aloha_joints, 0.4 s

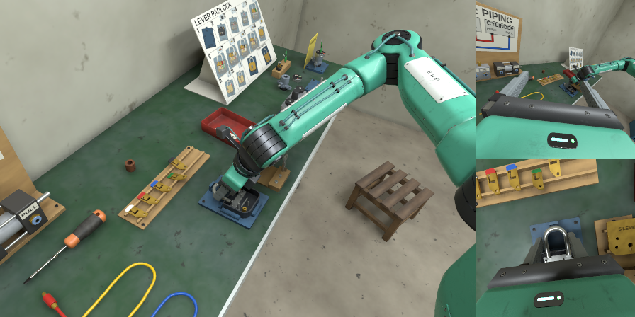R joints 94 77 -115 123 53 -63 -106, 516 -417 38, 40 -12 -91, -28 -96 1, 53. L joints 26 16 -7 133 -109 70 -6, 506 69 316, 42 -90 -7, -89 -43 15, 110. Torso joints 592. Base. Camera 410 115 675, 10 -71 -70, -97 -21 7
[0.449, 0.278, -0.127, 2.317, -1.903, 1.214, -0.103, 1.00, 1.636, 1.340, -2.014, 2.142, 0.926, -1.092, -1.849, 0.48, 0.592, 0.000, 0.000, 0.000]

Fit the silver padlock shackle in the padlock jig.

[0.449, 0.278, -0.126, 2.317, -1.903, 1.215, -0.102, 1.00, 1.636, 1.340, -2.013, 2.142, 0.930, -1.094, -1.851, 0.59, 0.592, 0.000, 0.000, 0.000]
